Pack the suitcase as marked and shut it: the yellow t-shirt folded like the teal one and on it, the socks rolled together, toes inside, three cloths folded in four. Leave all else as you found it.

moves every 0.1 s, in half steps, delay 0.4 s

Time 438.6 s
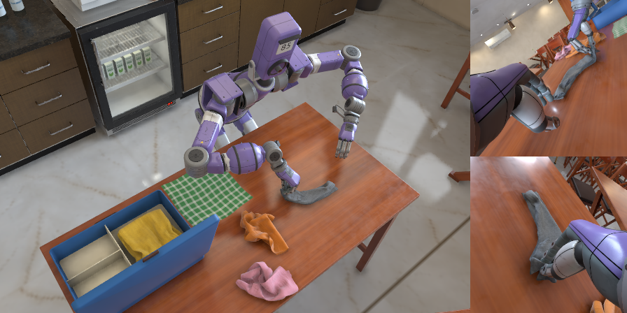C549 R567859515485599506592516464000t515538625i522552626m504550627r487547622e479810505 L626852558487591460528542586030t515476625i521431626m504431625r487431622e645809671

R519510490498500495500
R514512493497500492500
R510514496493500484500
R505514498490500477500
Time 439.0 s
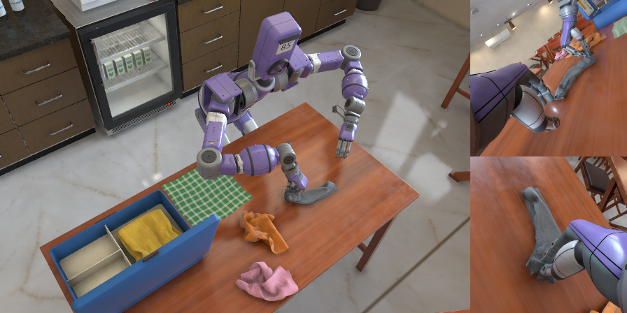C549 R572859513475596510590527465000t515538625i521552626m504549627r487547622e488809504 L626852558487591460528542586030t515476625i521431626m504431625r487431622e645809671

R500512500490500477500
R499510502493500480500
R499506502495500485500
hold
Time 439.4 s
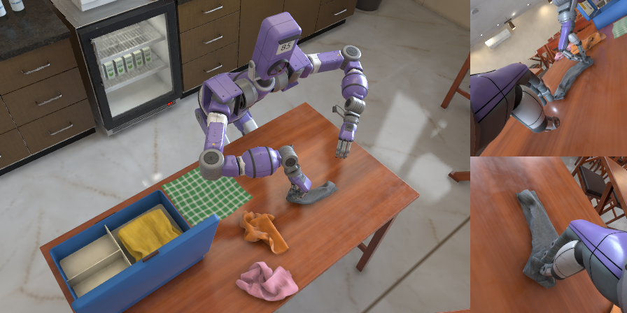C549 R576862512484599506592517464000t515538625i522552626m504549627r487547622e485812504 L626852558487591460528542586030t515476625i521431626m504431625r487431622e645809671

hold
hold
hold
hold
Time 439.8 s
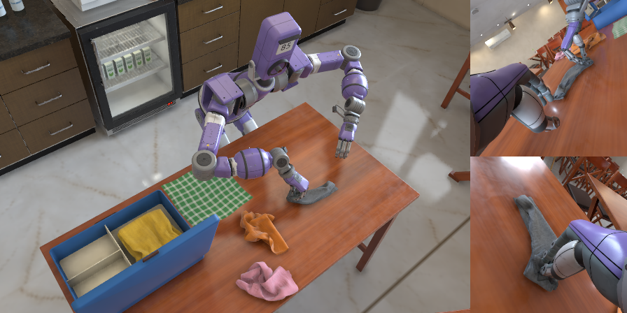C549 R576864512497600501593503463000t515538625i522552626m504550627r487547622e480814506 L626852558487591460528542586030t515476625i521431626m504431625r487431622e645809671

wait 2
R501502498496500494500t501516495
R501502498494500487500t501509497i499497499m500500498r500506501
R501500498493500480500t500495499i500512501m500513499r499516501
R503498499490500477500t500485499i500517500m500518500r499523500
R502498501490500477500t500482499i500517499m500521500r500518499
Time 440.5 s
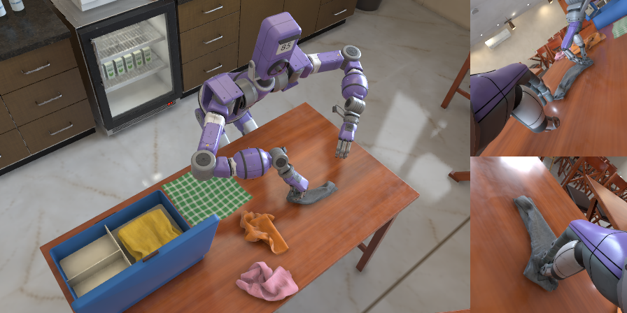C549 R576864511499600500593501463000t515538625i522552626m504550627r487547622e480814506 L626852558487591460528542586030t515476625i521431626m504431625r487431622e645809671

R502498501491500479500t500483499m500512499r501510499
R503498499493500480500t500489499m500505499r501505499
R505498498492500482500t500493500
R506498496494500483500
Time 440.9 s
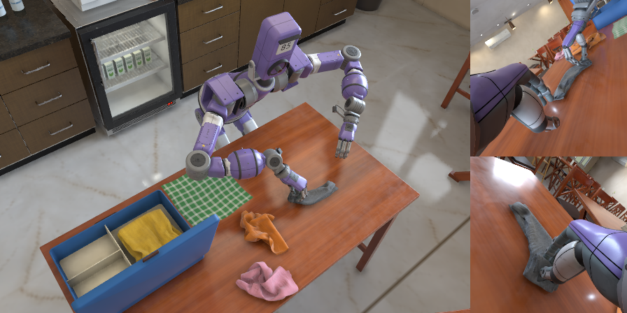C549 R577863511515599494592484464024t515528624i521567626m504566626r486567622e473817508 L626852558487591460528542586030t515476625i521431626m504431625r487431622e645809671

R505498498495500485500
R508498497494500487500t500501500
R512498496495500491500t500502500
R513500494498500495500t500504501
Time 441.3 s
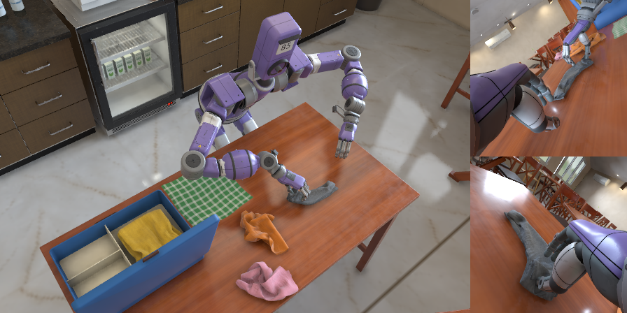C549 R579862511528595489589470465040t515517624i521571625m504571625r487572621e469820510 L626852558487591460528542586030t515476625i521431626m504431625r487431622e645809671

R514500493498500495500t500504501
R516500493498500495500t500504501
R516500493500500496500t500503500
R515500495t500502500e510498496
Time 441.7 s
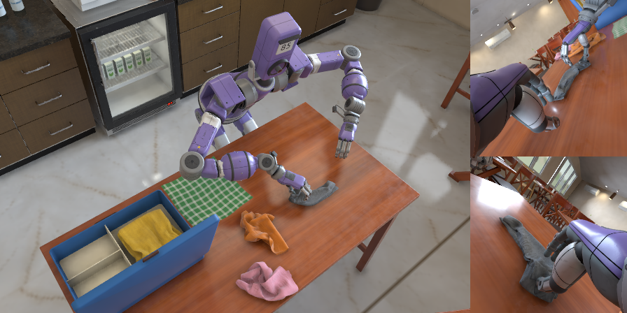C549 R581862510534593486586463466039t515518624i521571625m504571625r487572621e469821511 L626852558487591460528542586030t515476625i521431626m504431625r487431622e645809671

R515500495t500502500
R517500494498500499500
R517502494
R513500494
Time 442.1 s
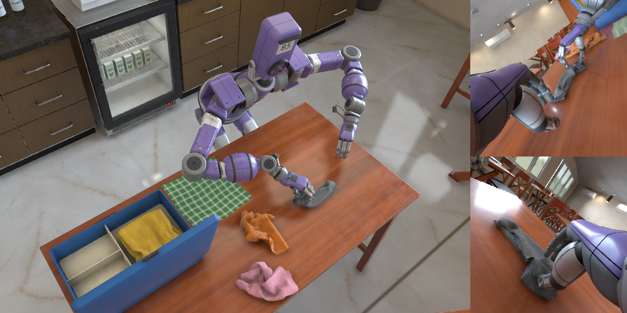C549 R585862508537592486585460466035t515522625i521571625m504571625r487572621e471822510 L626852558487591460528542586030t515476625i521431626m504431625r487431622e645809671

R509500495
R505500498t500499500
hold
hold
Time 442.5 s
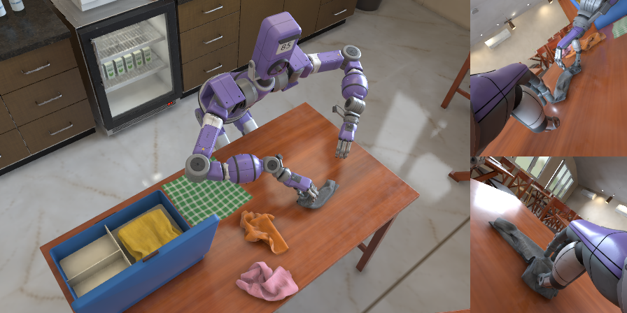C549 R588862507538591485585459466033t515524625i521571625m504571625r487572621e474823509 L626852558487591460528542586030t515476625i521431626m504431625r487431622e645809671

R493502501
R485502505501500503500
R479500509t500499499
R477500510503500503500
R475500509502500505500t500499500
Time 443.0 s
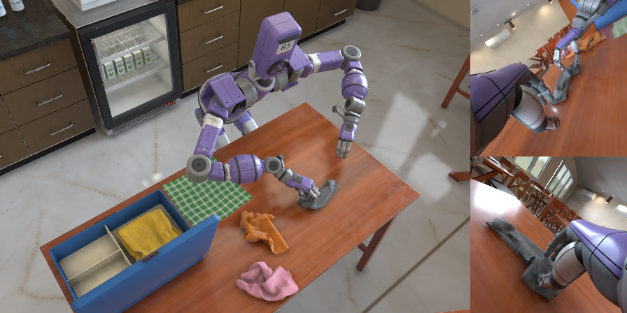C549 R589862507538591485585459466034t515523625i521571625m504571625r487572621e475823509 L626852558487591460528542586030t515476625i521431626m504431625r487431622e645809671

R475500509502500505500
R475500509
R474502511503500503500
R479500509500500504500
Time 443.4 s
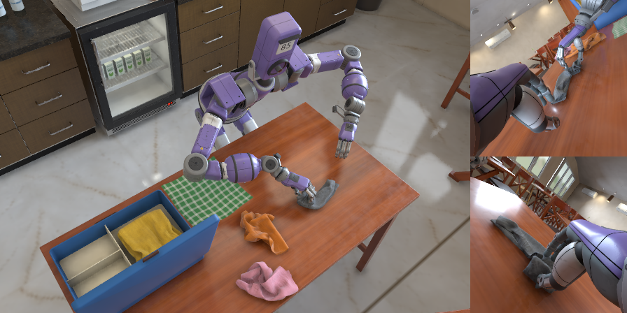C549 R584862509536592486586462466034t515522624i521571625m504571625r487572621e471822510 L626852558487591460528542586030t515476625i521431626m504431625r487431622e645809671

R487500506500500504500
R493500501
hold
R500500500
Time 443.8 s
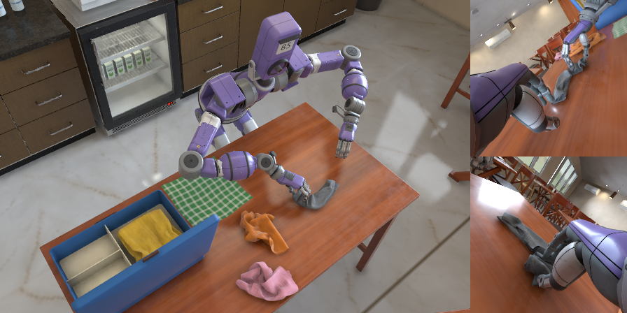C549 R579862511533593487587464465035t515522624i521571625m504571625r487572621e467820511 L626852558487591460528542586030t515476625i521431626m504431625r487431622e645809671

hold
hold
hold
R500498500
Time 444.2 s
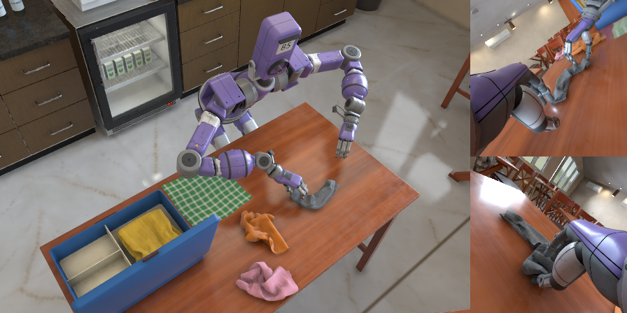C549 R577862511532594487587466465035t515522624i521571625m504571625r487572621e466820511 L626852558487591460528542586030t515476625i521431626m504431625r487431622e645809671

R500494500
R502490501
R503490499
R503488499
R501488498
R500490500
R500494500
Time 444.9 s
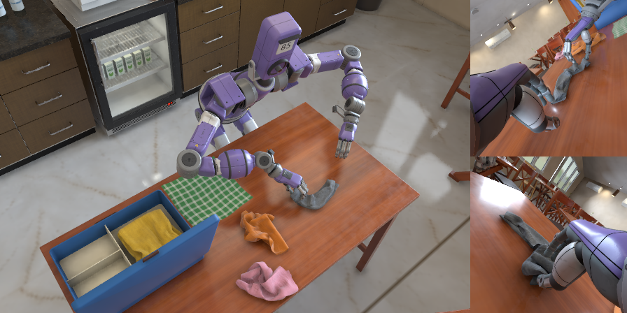C549 R577861511532594487587466465035t515522624i521571625m504571625r487572621e466819511 L626852558487591460528542586030t515476625i521431626m504431625r487431622e645809671

hold
hold
hold
hold
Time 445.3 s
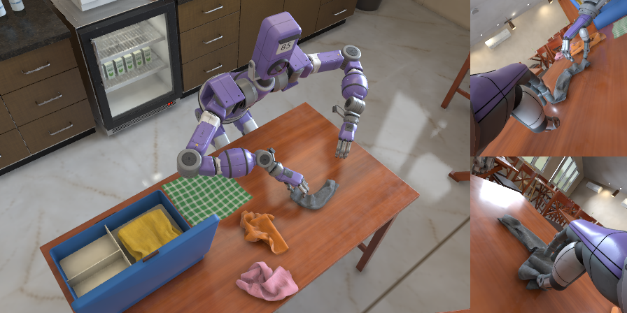C549 R577859511531594487587466465035t515522624i521571625m504571625r487572621e466818511 L626852558487591460528542586030t515476625i521431626m504431625r487431622e645809671

hold
Lt509495500i500491501m500497501r500499500
Lt536479494i502471498m500478504r500490502
Lt550460480i504442485m500456502r498468501
Lt543444464i505441476m500429483r496441488
Lt509439455i504456475m501441477r496442480
Lt490454464i502481484m501466481r498462480
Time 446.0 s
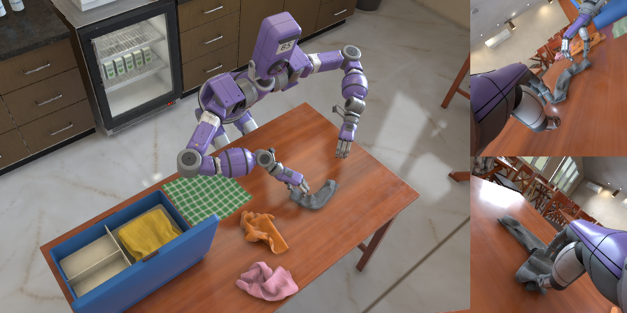C549 R577858511531594487587466465035t515522624i521571625m504571625r487572621e466818511 L626852558487591460528542586032t526471625i521421626m504425627r487428622e645809671

Lt491479483i501494495m501489491r499485488
Lt495495497i498506506m500499499r499493493
Lt498512509i492533523m499532516r500512508
Lt490526513i491566528m499582509r503557517
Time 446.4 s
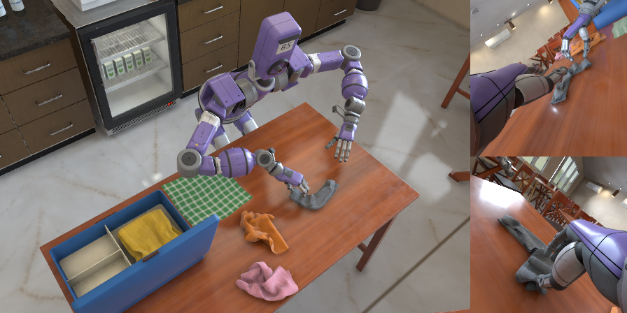C549 R577858511531594487587466465035t515522624i521571625m504571625r487572621e466818511 L626852558487591460528542586032t564404580i526360601m504354609r483365607e645809671

Lt479540510i493575518m501596476r506593491
Lt467547497i497559504m503570455r507583459
Lt475533493m502528461r503544447
Lt485519494i501512498r500511470
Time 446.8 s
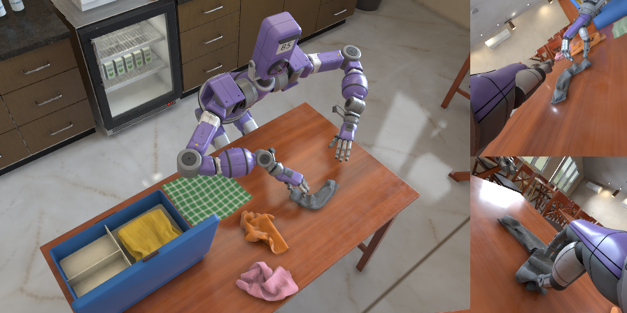C549 R577858511531594487587466465035t515522624i521571625m504571625r487572621e466818511 L626852558487591460528542586005t555408585i519389622m503386624r483378614e645809671

Lt495505497i500503499m500501496r501501492
Rt500502500i500498500m500498500r500499500 Lt498502498i500502500m500500495r500500497
R504498500503502503500t500504500m500499500r500498500 L497500490t498502499i500504499m500500495
R507494499504502510500t500501500i500499500r500500501 L495500476497502501500
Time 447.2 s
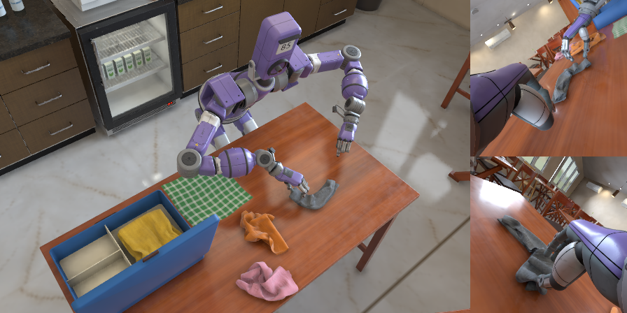C549 R577858511531594487587466465035t515522624i521571625m504571625r487572621e466818511 L626852558487591460528542586000t526451583i516446626m506456581r490460572e645809671

R512492496506504517500t500503500i500498500m500499500r500498500e535480482 L493500465495502502500t498502500
R514490497509506521500t500499500i500499500r500499500 L489502457495504502500
R515490495511506522500t500501500 L489502452495504502500
R514494497512506524500t500499500 L489502452493504501500
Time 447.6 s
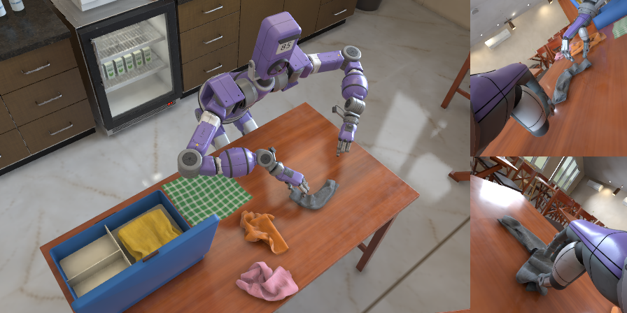C549 R578858511528595489588470464031t515524624i521570625m504570625r487571621e468818510 L625852556487590459528543586000t522455580i517451625m506456575r490460567e646809669

R512496498510506523500 L488502454493502501500e510508459
R512498498510506523500 L488502456493502501500e508508458
R512500498508508518500 L486504455495502502500e506510457
R511502500506508513500 L486510455495502502500e505510455
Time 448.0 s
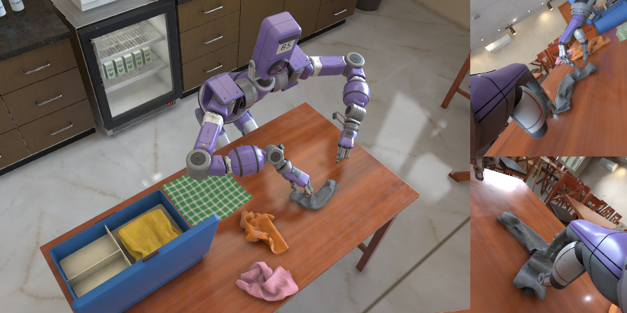C549 R580856510511599495590488458030t515525624i521569625m504569625r487570621e479813506 L623852546484588456530547583000t521456580i517452625m506457574r490460566e649813659

R509506499504508510500 L485516457e504512454
R507510499505506509500 L486518460497500501500e502512458
R506508500504506506500 L486518466
R503508499504504506500 L491514475496498500500
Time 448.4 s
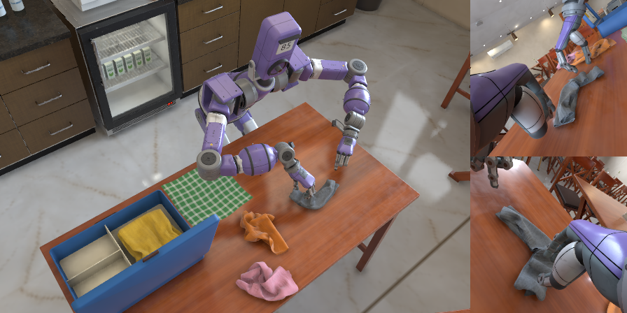C549 R582856510498600501589502454030t515524624i521569625m504569625r487570621e486811504 L620853537482586453530551581000t521456580i517452625m506457574r490460566e650814652

L494508487
L500504496
R500500500500502500500
hold
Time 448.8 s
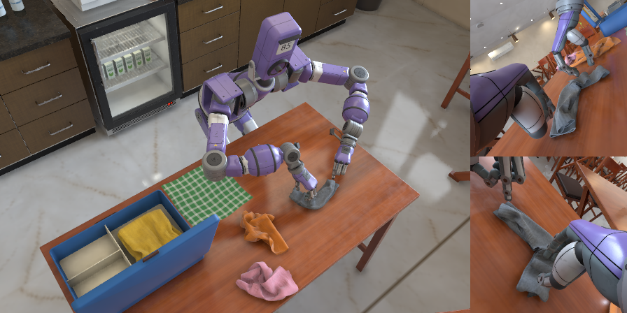C549 R583858511492600505586510450030t515524624i521569625m504569625r487570621e492811504 L617857528481585451530553579000t521456580i517452625m506457574r490460566e651817642

hold
R500506500 L500508500
R500512500498500499500 L499516502
R498516499 L497522501
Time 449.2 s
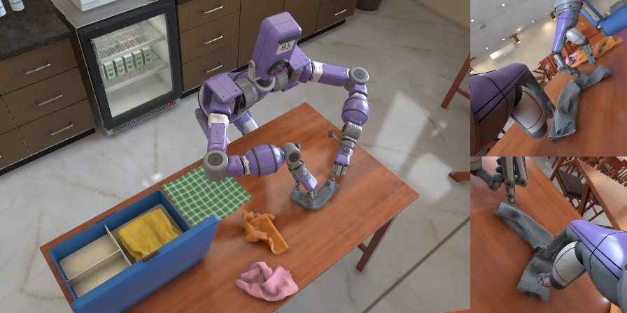C549 R583858511491599506585511449030t515524624i521569625m504569625r487570621e492811504 L616858528481585450530553579000t521456580i517452625m506457574r490460566e651817641

R498520499 L497524501
R498522499499500497500 L497528501
R498520499 L499526502
R498516499 L499520502
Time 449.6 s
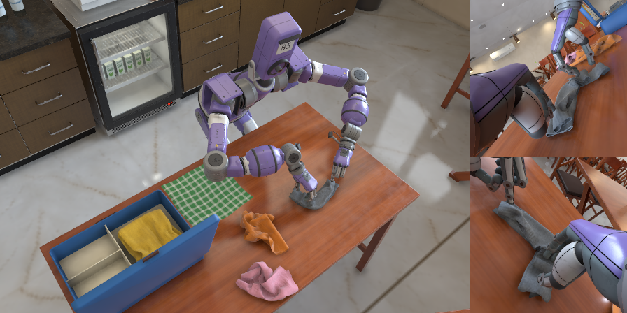C549 R583861511491599505586510449030t515524624i521569625m504569625r487570621e492813504 L616861528481585450530553579000t521456580i517452625m506457574r490460566e650819641

R500512500 L500514500
L500510500
R500504500i500501500
hold
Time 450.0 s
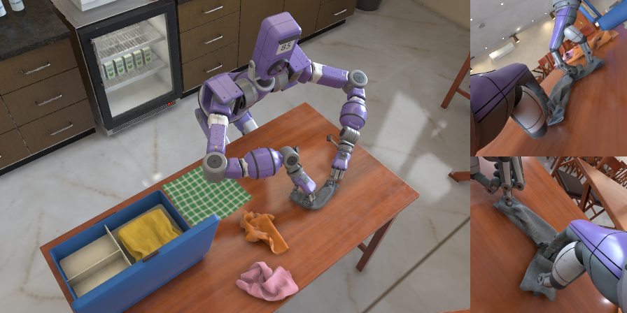C549 R583865510492600504586509449030t515524624i521569625m504569625r487570621e491815504 L616866528481585450530553579000t521456580i517452625m506457574r490460566e650822641

hold
R494504500500496500500 L501504498i500501500
R487504501500494500500
R481504505502492501500m500501501 L503502497
R476504505501490503500 L504504495
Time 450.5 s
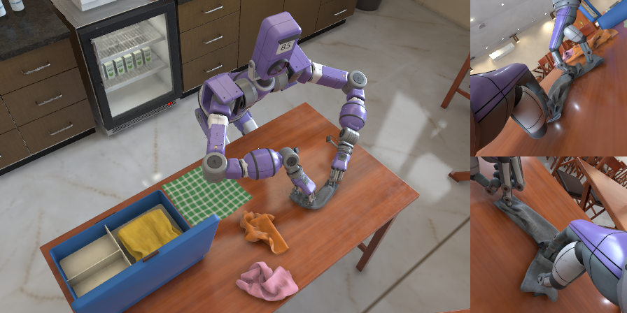C549 R583865510493600504586508449030t515524624i521569625m504569625r487570621e491815504 L616867528481584450530554579000t521456580i517451625m506457574r490460566e650822641

R476504505501490503500 L504504495
R476504505502490501500 L504504495
R474504505500488500500e473490504 L504504495
R474504505499488502500 L503504497
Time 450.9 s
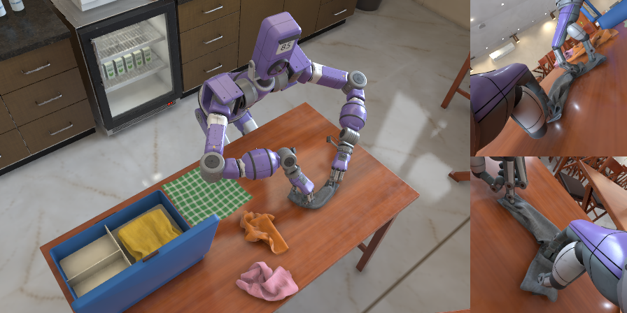C549 R580865511493600504588508453031t515524624i521569625m504569625r487570621e488815504 L616867528481584450529554579000t521456580i517453624m506457574r490460566e649823641

R474504505501490503500m501500500 L503504497
R476504505502490501500i499500500 L506504496
R479504504502490501500 Li500499500
R486504503 L503504497i500498501
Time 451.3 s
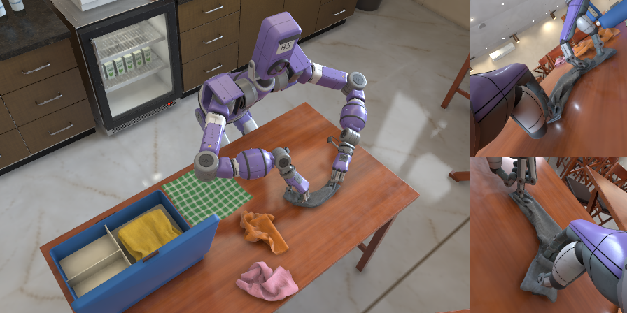C549 R575865512493600503592508461031t515524624i521570625m504570626r487570621e481813505 L617867527481584450530554579000t521456580i517453624m506457574r490460566e649824640

R491504501501496503500m500499500
Rm499499500
hold
Ri501499500
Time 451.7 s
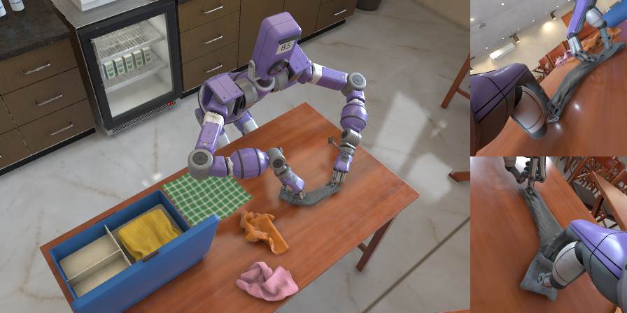C549 R571865513493600502594508467031t515524624i520570625m505570626r487570621e476813506 L618867526481584450530554579000t521456580i517453624m506457574r490460566e649824640

Li499499500
hold
R497500501500500500500i500499500m500499499
R497494501499500497500 Li499497501
R496486500500500496500i500499500
R493480501499500493500
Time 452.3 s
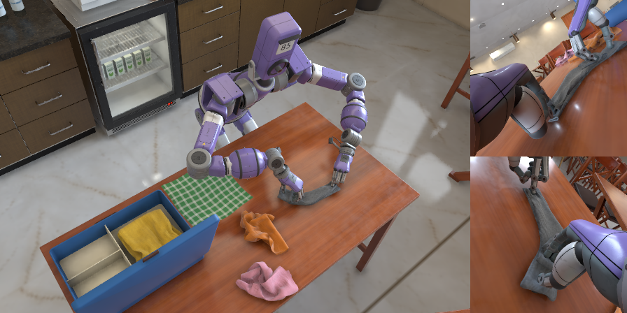C549 R570865513492600503595508469031t515524624i521570625m504570625r487570621e476813506 L618867526481584450530554579000t521456580i517452624m506457574r490460566e649824640

R490478503497500492500m500501501
R483480504496500490500 Li500500499
R481484505497500490500 Li500501500
R481490505499500493500
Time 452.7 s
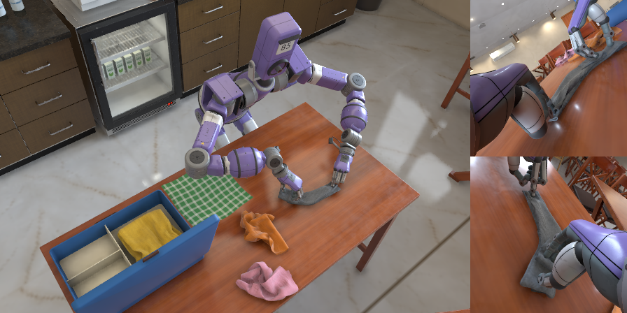C549 R569863513496600502595505468030t515524624i521569625m504569625r487570621e473812507 L618867526481584450530554579000t521456580i517450625m506457574r490460566e649825640

R487494506498500495500 Li500502500
Li500503499
hold
Li500503499
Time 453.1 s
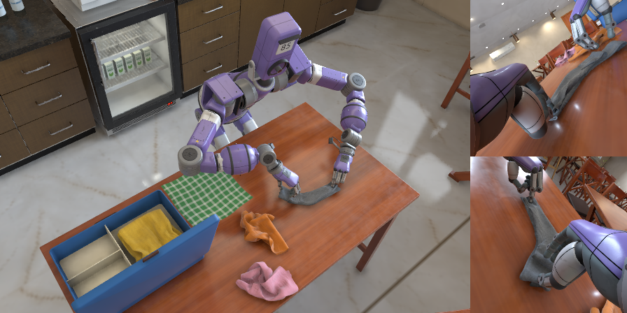C549 R565859514503600499595497468030t515524624i521569625m504570626r487570621e466811510 L618867526481584450530554579000t521456580i517450625m506457574r490460566e649825640

hold
Rt500501500m500499500
R496502499500502500500t500502500i500499500r500497500
R492506499t500506499i500497499m500498499
R488512502501502498500t500503500i500498500m500497500r500498500
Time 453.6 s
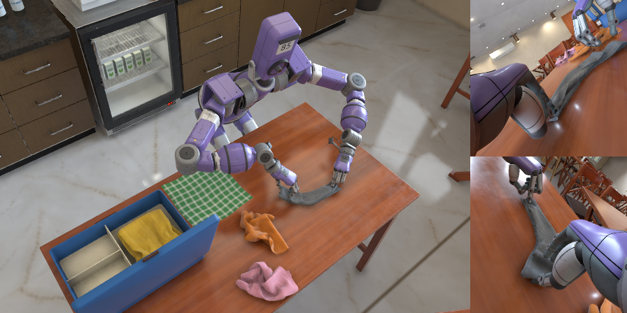C549 R565859514504600499595496468030t515524624i521569625m504570626r487570621e465811510 L618867526481584450530554579000t521456580i517452625m506457574r490460566e649824640

R488514504501504498500t500503500i500498500m500498500r500499500
R490516503498504499500t501506499i500497500m500498500 Li500502499
R496518500498502499500t500501500i500499500
R498520499t500498500i500501500
R498520499
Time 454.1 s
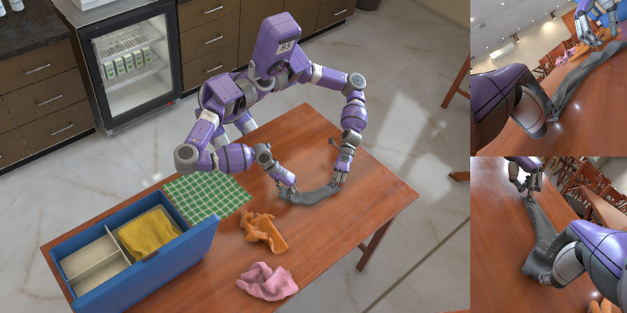C549 R563860514504600499594496467024t515528624i521567625m504568625r487568621e464811511 L618867526481584450530554579000t521456580i517452625m506457574r490460566e649824640

R500518500 Li500501500
R500514500500502500500
R500508500 Li500499500
R500504500m500501500
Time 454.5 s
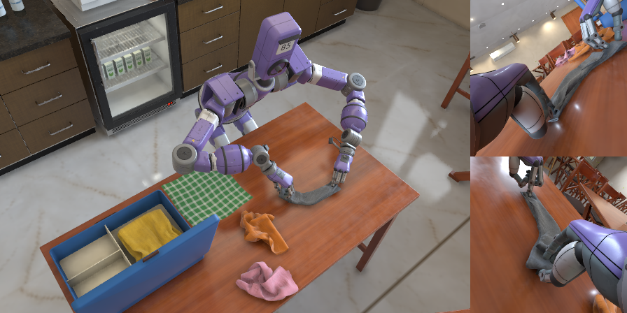C549 R562864515505600498594495465022t515529624i521566625m504566625r487567621e462813512 L618867526481584450530554579000t521456580i517454624m506457574r490460566e649824640

hold
Li500502499
Li500502500
R502502501501500498500t500504500i500496500m500496500r500495500
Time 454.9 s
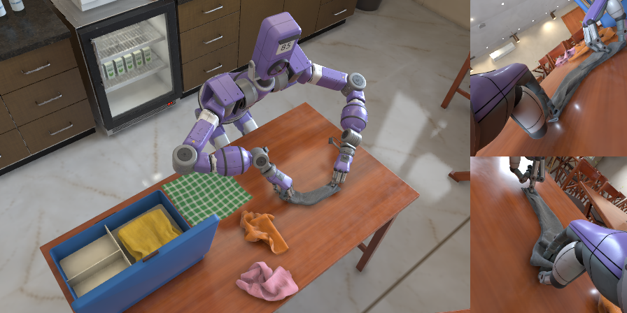C549 R562867515505600498593495465024t515528624i521567625m504566625r487567621e462814512 L618867526481584450530554579000t521456580i517452624m506457574r490460566e649824640

R502502501500500496500
R501502498498500495500i500496500m500496500 Li500502499
Rt500504500i500496500m500495500r500495500
R501504498498500495500t500504500i500496500r500495500
R503504499498500495500i500496500m500495500 Li500503499
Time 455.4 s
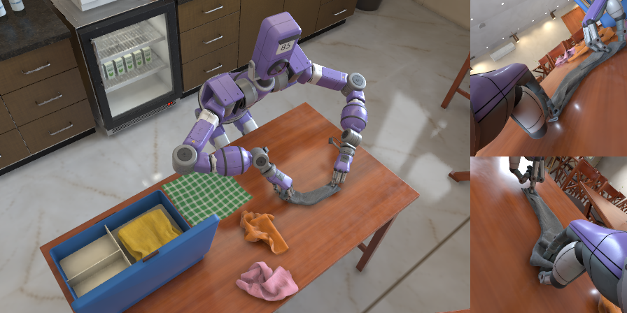C549 R562866515506600498593494465022t515528624i521565625m504565625r487565621e462814512 L618867526481584450530554579000t521456580i517452625m506457574r490460566e649824640

R501504498498500495500t500505500i500495500m500495500r500495500 Li501504499
R500504500497500492500t500505500i500495500m500495500r500495500
R500504500497500492500t500505500i500495500m500495500r500495500 Li500502499
Rt500505500i500495500m500495500r500495500
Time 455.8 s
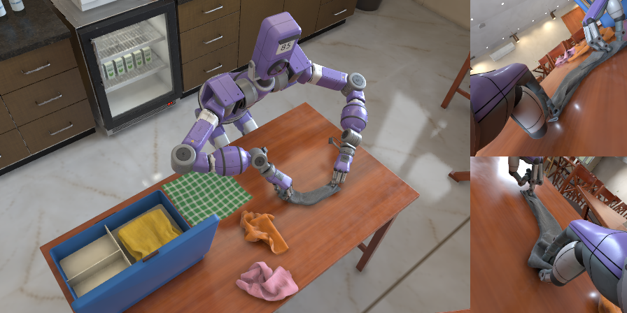C549 R562866515509599496593490465013t515532624i521560625m504559625r487558621e460814513 L618867526481584450530554579000t521456580i517452624m506457574r490460566e649824640

Rt500505500i500495500m500495500r500495500
Rt500506500i500494500m500494500r500495500
Rt500507499i500493498m500494499r500496500
Ri500495499m500496499
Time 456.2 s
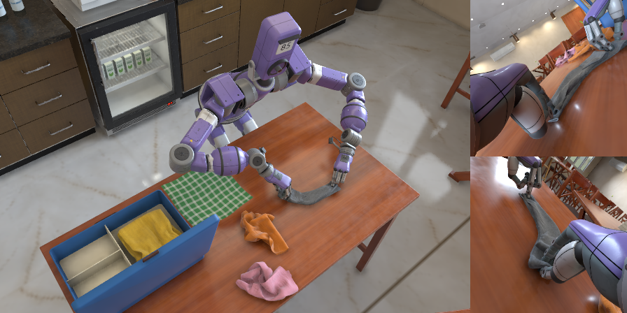C549 R562866515514599495593485465004t515536625i521555626m504554626r487553622e459815514 L618867526481584450530554579000t521456580i517454624m506457574r490460566e649824640

Rt501510497i499494498m501496498
Rt501515495i499492497m501495497
Rt502518494i498490496m501494496 Li500499500
R501502498 L500500500
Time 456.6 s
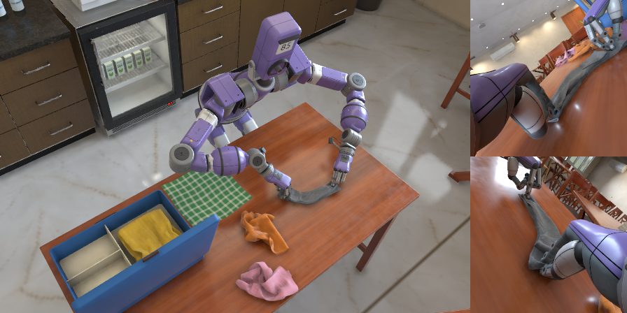C549 R563866515514599495593485465000t515537626i522551626m503551627r487547622e459815514 L618867526481584450530554579000t521456580i518454624m506457574r490460566e649824640

R501496498501500503500m500493497 L501496503
R503490497502500505500 L501488503
R505482498503500508500 L501480503
R505480498504500510500 L497478503
R508482497504500512500m501494497e528484485 L491478505497502501500
R513484494505500515500 L483476504496500500500
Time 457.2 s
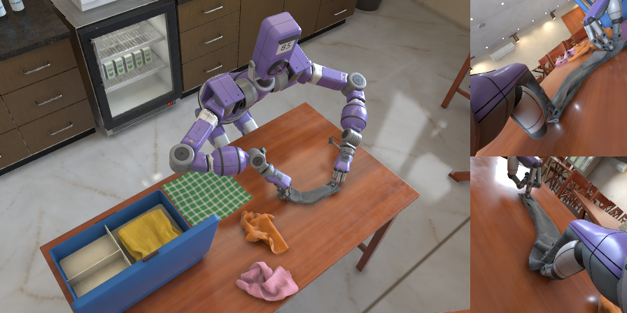C549 R563866514512599495593487465000t514538625i521552626m504551626r487547622e460814513 L618866526481585450529553579000t521456580i518455624m506457574r490460566e649823640

R516484493508500518500 L472478506495500502500i499496501
R516488493506500517500 L468480504
R515492495505500515500 L470486505497500503500i500498501
R510496497503500508500 L480490503
